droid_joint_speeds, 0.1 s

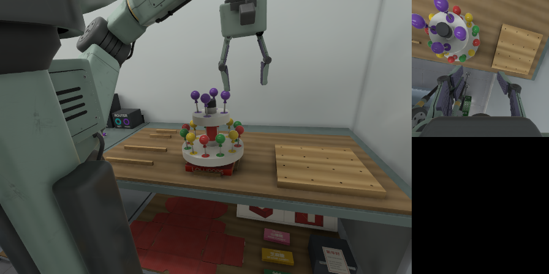R joints -16 122 54 105 57 110 73, 482 -280 278, 14 -6 -99, 6 -100 7, 70. Torso joints 607. Base. Camera 6 -255 335, 92 14 -38, 12 -99 -6

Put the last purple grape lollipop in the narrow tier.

done
